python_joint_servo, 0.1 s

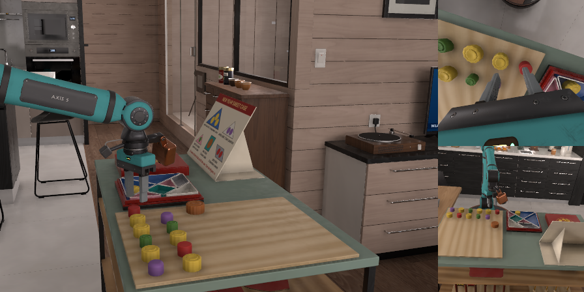R joints -20 -4 109 1 74 -21, 577 190 86, 0 1 -100, -66 75 1, 48. Camera 666 -1063 512, 10 97 -23, 99 -10 1
arm.servo_j([-0.349, -0.062, 1.908, 0.010, 1.294, -0.374])
arm.gripper.move(0.048)

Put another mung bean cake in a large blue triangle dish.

arm.servo_j([-0.306, -0.068, 1.936, 0.000, 1.272, -0.415])
